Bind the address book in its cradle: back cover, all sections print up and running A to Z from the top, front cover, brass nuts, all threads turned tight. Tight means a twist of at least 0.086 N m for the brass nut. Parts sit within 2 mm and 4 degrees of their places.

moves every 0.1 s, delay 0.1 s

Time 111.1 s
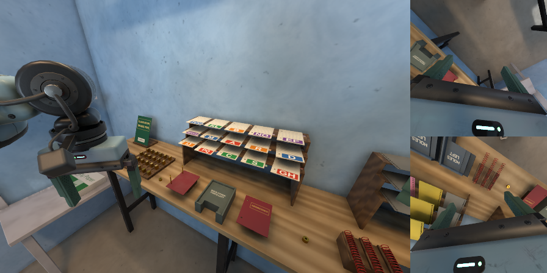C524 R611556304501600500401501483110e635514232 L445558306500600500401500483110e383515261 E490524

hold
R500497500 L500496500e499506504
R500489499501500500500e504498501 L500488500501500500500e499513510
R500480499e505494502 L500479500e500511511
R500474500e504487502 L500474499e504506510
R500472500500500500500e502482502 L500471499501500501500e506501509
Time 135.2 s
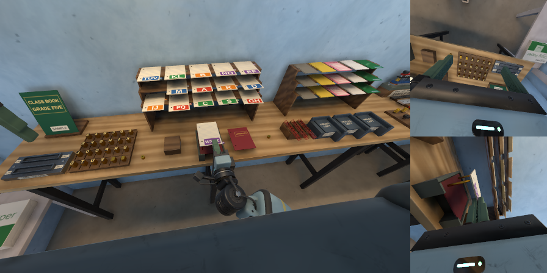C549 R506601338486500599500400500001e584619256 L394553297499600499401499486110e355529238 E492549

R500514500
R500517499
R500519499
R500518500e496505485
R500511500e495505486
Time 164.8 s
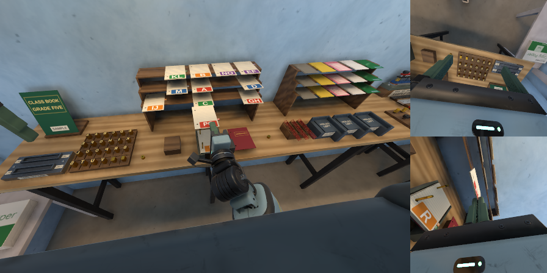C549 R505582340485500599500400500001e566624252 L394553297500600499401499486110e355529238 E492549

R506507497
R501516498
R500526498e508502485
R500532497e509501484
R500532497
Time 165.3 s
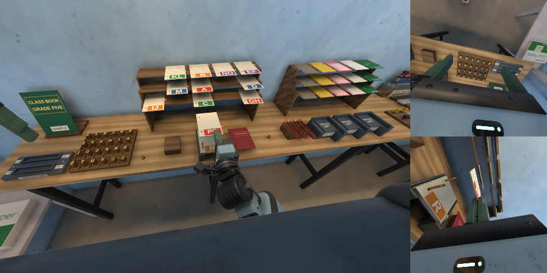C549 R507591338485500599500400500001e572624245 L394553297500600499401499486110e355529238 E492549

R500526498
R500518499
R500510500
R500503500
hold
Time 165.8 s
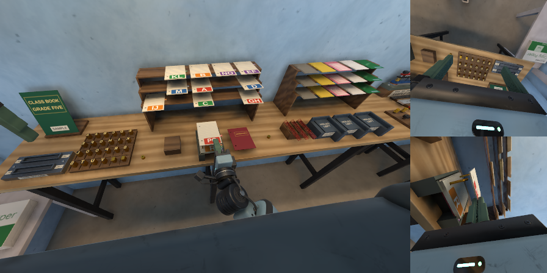C549 R507601338485500599500400500001e574625239 L394553297499600499401499486110e355529238 E492549

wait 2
R501501500
R501502500
R501506500
R500509500
R500511500
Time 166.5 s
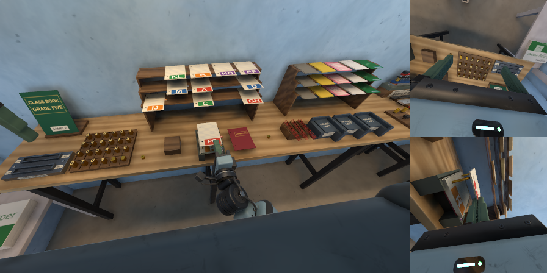C549 R508603338485500599500400500001e574625238 L394553297499600499401499486110e355529238 E492549

R500512500e504499499
R500513500e504499499
R500512500e502500497
R500508500e500501497
hold
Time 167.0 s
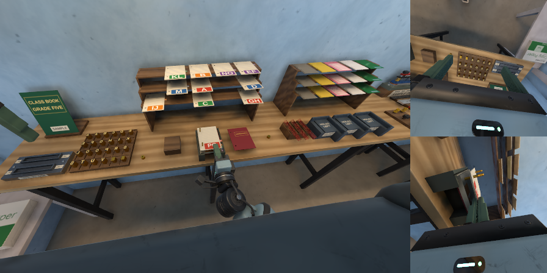C549 R508609338485500599500400500001e575624237 L394553297499600499401499486110e355529238 E492549

hold
hold
R500500500500500500510
R500500500500500500507
hold
hold
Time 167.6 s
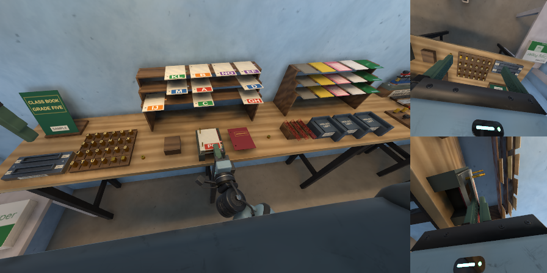C549 R508609338485500599500400500006e575625237 L394553297499600499401499486110e355529238 E492549

R503500500
R509500500
R517500500
R524500500
R524500500
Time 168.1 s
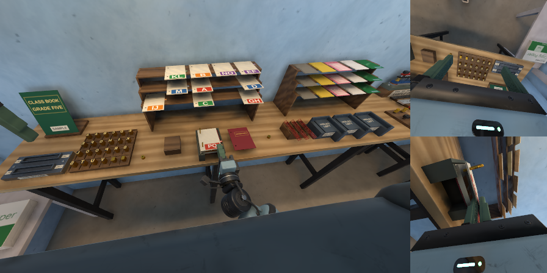C549 R513609338485500599500400500006e578624235 L394553297500600499401499486110e355529238 E492549

R517499500
R510492499e511496503
R506480499e508497508
R505469504500500500521e505497515
R506462511e502497525
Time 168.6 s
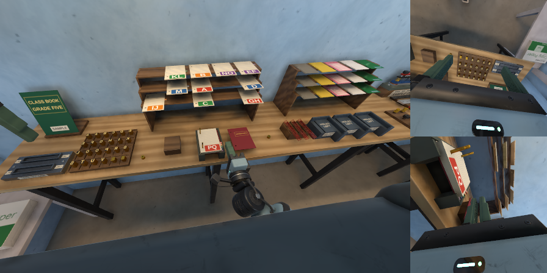C549 R520603337485500599500400500009e586622235 L394553297500600499401499486110e355529238 E492549

R506459522500501500500e501496536
R505464534e498493544
R505467541e497490547
R505469543e498487546
R505469542e498485545
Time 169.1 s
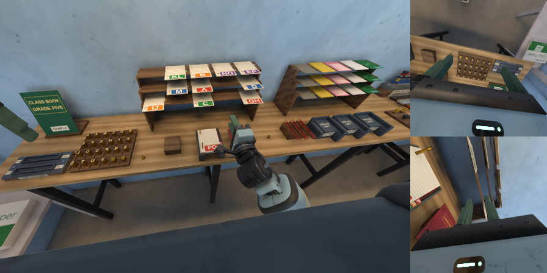C549 R523586351486500599500400500027e586619255 L394553297499600499401499486110e355529238 E492549

R506468543e498482544
R505470543e497480541
R504470543e496478539
R503474543
R501481542
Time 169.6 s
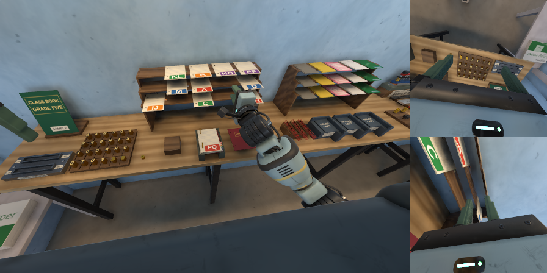C549 R526567376486500599500400500027e585609278 L394553297499600499401499486110e355529238 E492549

R498488539
R496493537e490484522
R496497531
R497500523
R497502513
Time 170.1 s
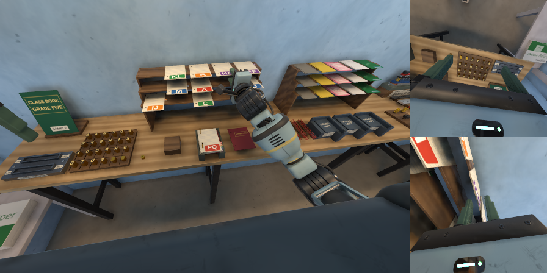C549 R525562394486500599501400500027e579600291 L394553297499600499401499486110e355529238 E492549

hold
R500500500500500499500
hold
hold
hold
R500500500500500500472
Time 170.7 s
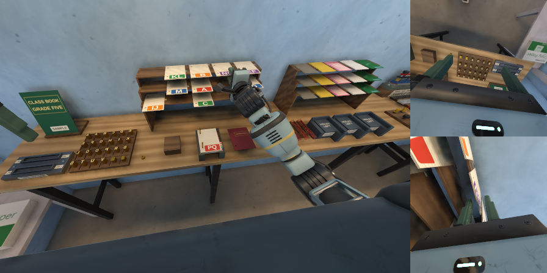C549 R524562398486500599500400500027e577599292 L394553297499600499401499486110e355529238 E492549

hold
hold
hold
hold
hold
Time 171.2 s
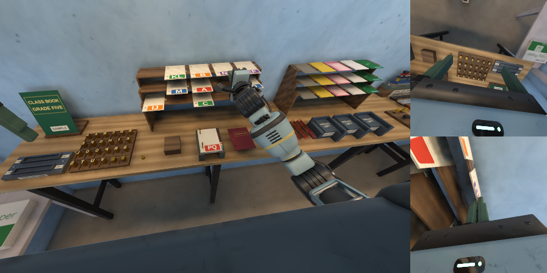C549 R524562398486500599500400500001e577599292 L394553297499600499401499486110e355529238 E492549

R500498499
R500493497
R501490492
R503493484
R501497472e510507489
R497498461e509511485
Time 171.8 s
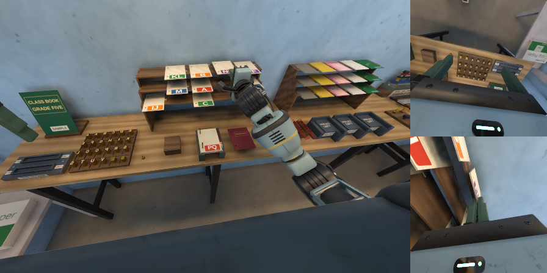C549 R525559394486500599500400500001e579599292 L394553297500600499401499486110e355529238 E492549

R493499454e505514483
R489501451e500516482
R487501451e497516482
R486505451e494517481
R486515455e493520476
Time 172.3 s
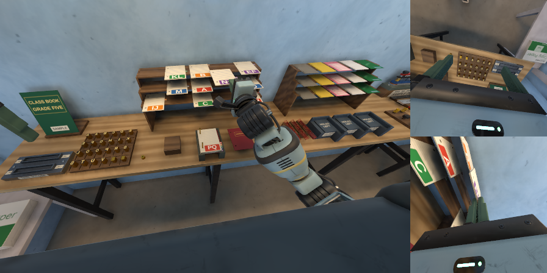C549 R521559370486500599500400500001e581606283 L394553297500600499401499486110e355529238 E492549

R485526461e494522471
R484533465e495522466
R484535467e496520464
R485536468e497517463
R486537470e499515464
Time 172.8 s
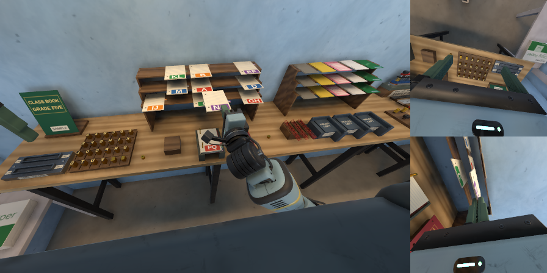C549 R512573349486500599499400500001e578617267 L394553297500600499401499486110e355529238 E492549

R489536476e501511468
R493533484e503507474
R497532491e506504479
R499533495e507502483
R500528498
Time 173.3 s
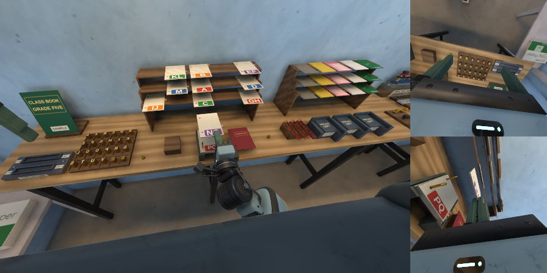C549 R508590339486500599500400500001e578622251 L394553297500600499401499486110e355529238 E492549

R500521499
R500513499
hold
hold
hold
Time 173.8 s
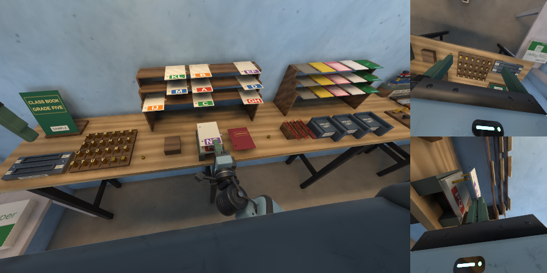C549 R508601337486500599499400500001e580622247 L394553297499600499401499486110e355529238 E492549

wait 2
R500500501
hold
R500503501
R500507501
R500510500
R500512499
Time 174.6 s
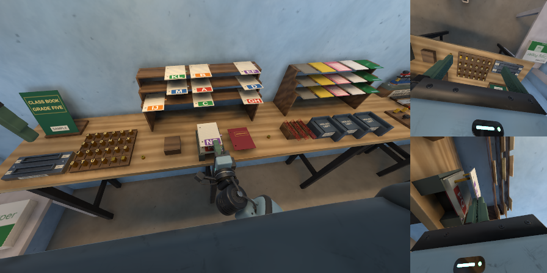C549 R508603338486500599499400500001e580622247 L394553297499600499401499486110e355529238 E492549

R500513499
R500511500e503500499
R500506500
hold
hold
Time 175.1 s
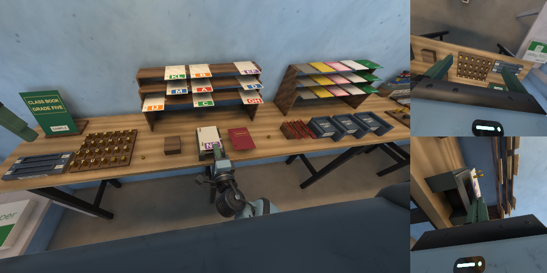C549 R508608338486500599499400500001e581622245 L394553297499600499401499486110e355529238 E492549

R500500500
R500500500500500501510
R500500500500500501507
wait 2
R501500500
R506500500
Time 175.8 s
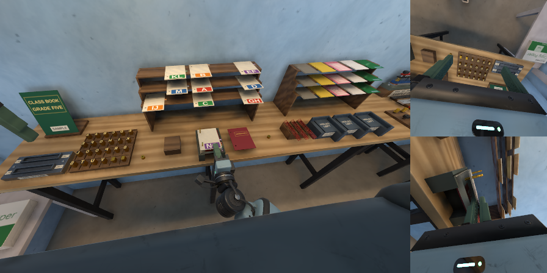C549 R508608338486500599500400500006e581623245 L394553297499600499401499486110e355529238 E492549

R512500501
R520500501
R526500499e517496483
R523499493e511499473
R515496488e504500473
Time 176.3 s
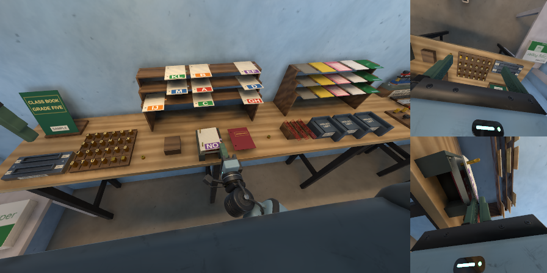C549 R516608338486500599500400500006e587621241 L394553297500600499401499486110e355529238 E492549

R504486490e499501486
R494476495500500500521e493503502
R483469502500499500500e483506516
R475466510e473507526
R469468520e463505535
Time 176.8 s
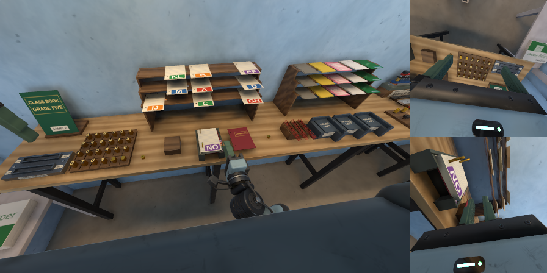C549 R517601334486500599500400500019e584622238 L394553297499600499401499486110e355529238 E492549

R464476527e459502538
R463480530e458499538
R462480530e458495536
R462480530e459491534
R463479530501500500500e461487533
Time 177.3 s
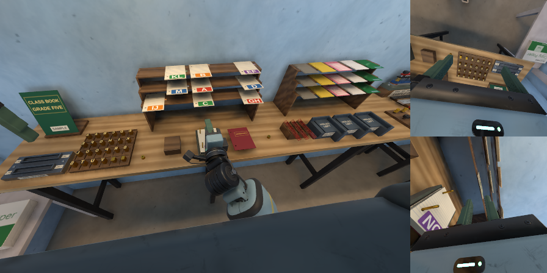C549 R498586348485501599500400501027e563623257 L394553297499600499401499486110e355529238 E492549

R464481531e463485532
R465482533e465482531
R471486534e471480528
R478490535
R485495536
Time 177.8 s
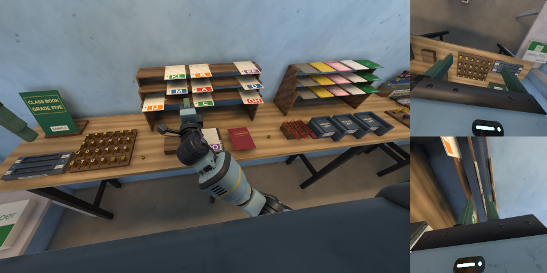C549 R479576365486500599500400500027e543614274 L394553297499600499401499486110e355529238 E492549

R491498535
R495500527
R498501518e500491512
R499501508e502495507
Re502499503
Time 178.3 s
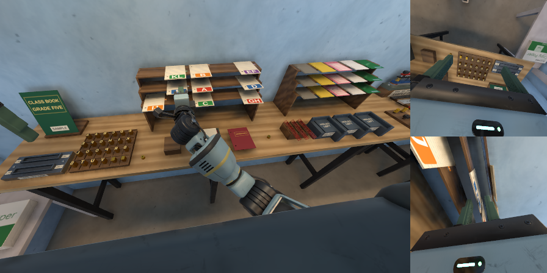C549 R474574381485500599501400500027e537606283 L394553297499600499401499486110e355529238 E492549

hold
R501501500500500499500
hold
hold
R500500500
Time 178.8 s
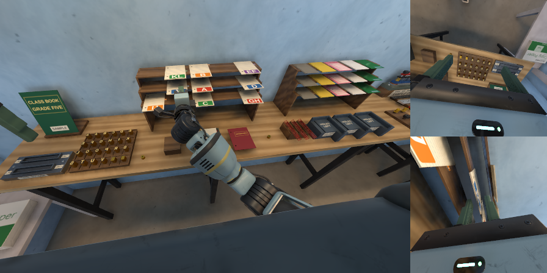C549 R474574382485500599500400500027e538605284 L394553297499600499401499486110e355529238 E492549

hold
R500500500500500500472
hold
hold
hold
R500499500
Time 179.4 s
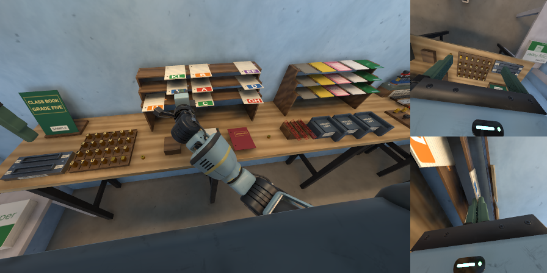C549 R474574382485500599500400500001e538605284 L394553297499600499401499486110e355529238 E492549

R500495498
R501490495
R503491485
R507495474
R516499465
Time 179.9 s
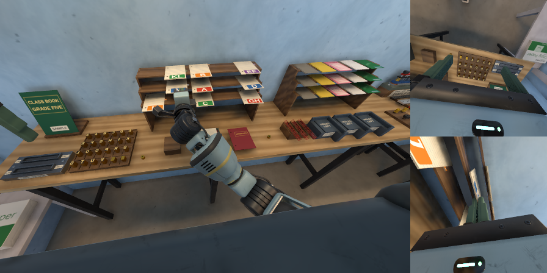C549 R474571379485500599500400500001e538606283 L394553297500600499401499486110e355529238 E492549

R526499460e524520478
R533500457e530520477
R536500457e531519474
R536507459e532519470
R535513463e535517468
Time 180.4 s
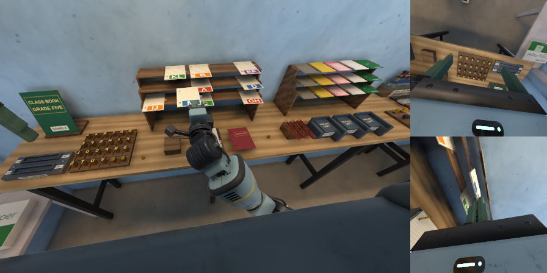C549 R490571355485500599500400500001e550617271 L394553297500600499401499486110e355529238 E492549

R535525468e540515463
R533533472500500501500e543512460
R526537479e538507462
R518537485e529503467
R510536490e519502473
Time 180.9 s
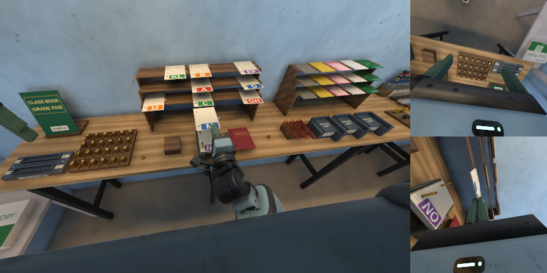C549 R506586340484500599500400500001e570623252 L394553297500600499401499486110e355529238 E492549

R504534494e511501478
R501527497e506501485
R501518498
R500511499
hold
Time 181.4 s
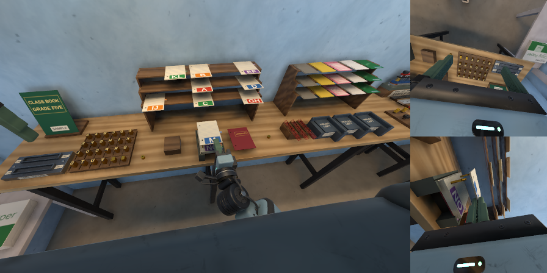C549 R508600337485500599500400500001e576624241 L394553297500600499401499486110e355529238 E492549

hold
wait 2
R500501500
R500503500
R500506500
R500509500
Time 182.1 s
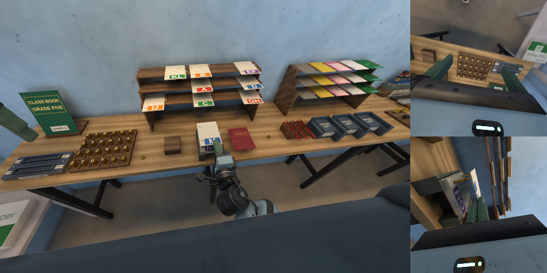C549 R508602337485500599500400500001e576624240 L394553297499600499401499486110e355529238 E492549

R500510500
R500510500
R500510500
R500510500
R500506500
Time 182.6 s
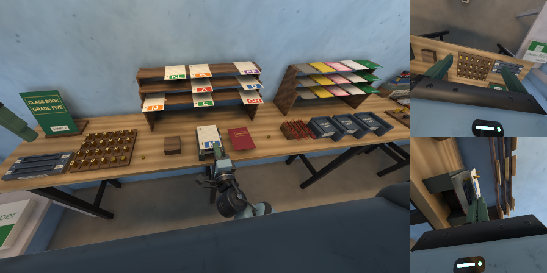C549 R508607337485500599500400500001e576624238 L394553297499600499401499486110e355529238 E492549

hold
hold
R500500500499500500510
R500500500500500500507
R501501500e503499503
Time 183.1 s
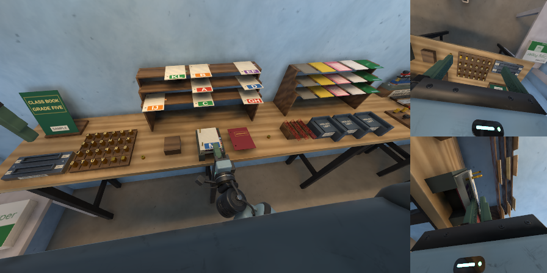C549 R507608337485500599500400500009e576624238 L394553297499600499401499486110e355529238 E492549

R506501500
R513500500
R521500500
R526500499
R522499493
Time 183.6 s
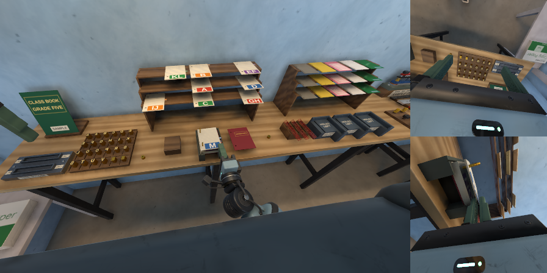C549 R514608337485500599500400500006e581623237 L394553297500600499401499486110e355529238 E492549

R515496488e516495492
R504487490499501500500e506498498
R494476495500501500521e494502507
R484467503e481505518
R478465511e472507528
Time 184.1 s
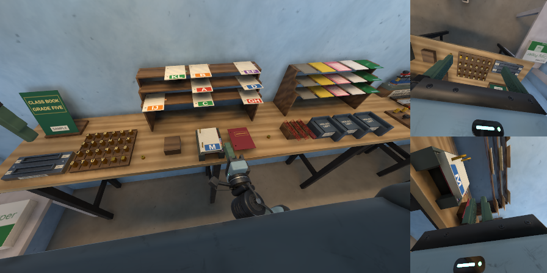C549 R518602333485500599500400500012e587621235 L394553297499600500401499486110e355529238 E492549

R472465522e464505537
R469472529e460501541
R467474533e460497542
R468475532e461493540
R468474532e462489538
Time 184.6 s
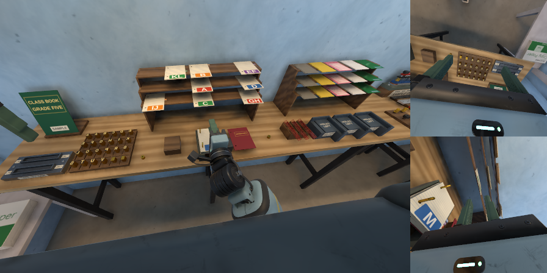C549 R502584347486500599500400500027e568623254 L394553297499600499401499486110e355529238 E492549

R468474532500500499500e463485537
R468474533e464482535
R468475533e465480533
R469476533e467477531
R471478534e470475529
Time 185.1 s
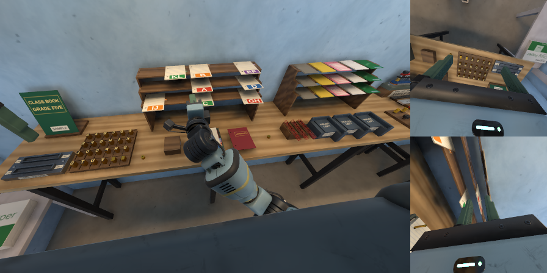C549 R484571365486500599500400500027e548614274 L394553297499600499401499486110e355529238 E492549

R475482535e476475526
R481488536e481476523
R487493536e487478520
R491497535e491480517
R495500528
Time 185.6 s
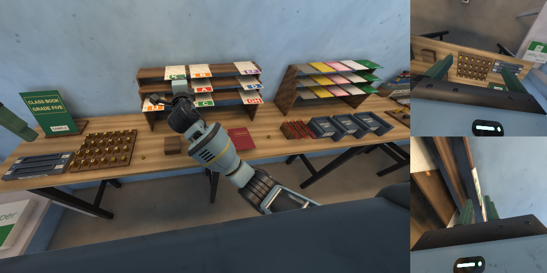C549 R474563382486500599500400500027e536601288 L394553297499600499401499486110e355529238 E492549

R498501518
R500501508
hold
hold
R500501500
hold
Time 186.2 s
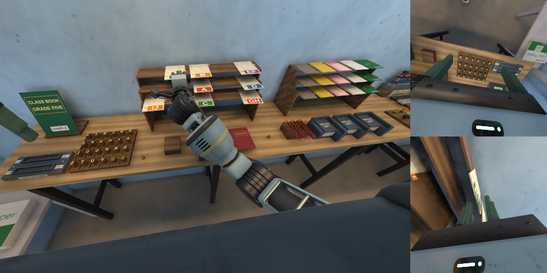C549 R473563391486500599500400500027e533597292 L394553297499600499401499486110e355529238 E492549

hold
hold
R500500500500500500472
hold
hold
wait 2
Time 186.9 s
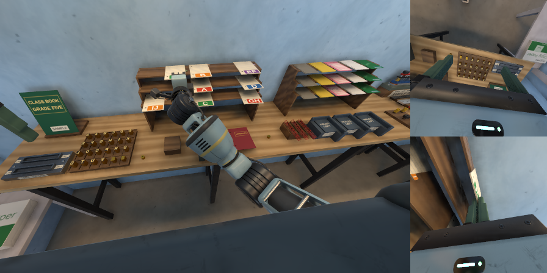C549 R472563391486500599500400500001e533597291 L394553297499600499401499486110e355529238 E492549

hold
R501498499
R501493498
R501490492
R502492483
R508497474e509514490
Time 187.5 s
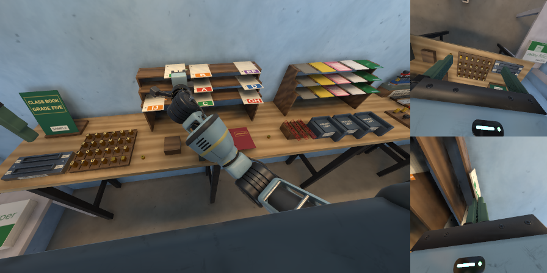C549 R473560389486500599500400500001e533597291 L394553297499600499401499486110e355529238 E492549

R515499465e515520486
R522500459e519523482
R526500457e521524480
R528501457e522523479
R528505459e523522477
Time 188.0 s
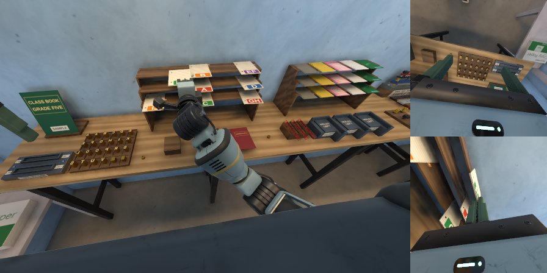C549 R480560373485500599500400500001e541607283 L394553297500600499401499486110e355529238 E492549

R528513463e526522473
R528525468e530522468
R527534472e534522464
R526536473e536519462
R525537474e536515461
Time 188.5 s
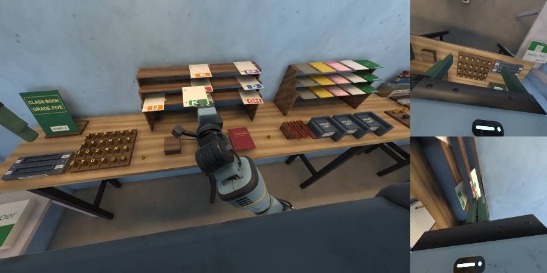C549 R496569351485500599500400500001e556619268 L394553297500600499401499486110e355529238 E492549

R524537476e536510461
R519536480e531506464
R513534485e523503470
R507533491e515502476
R503532495e510502481
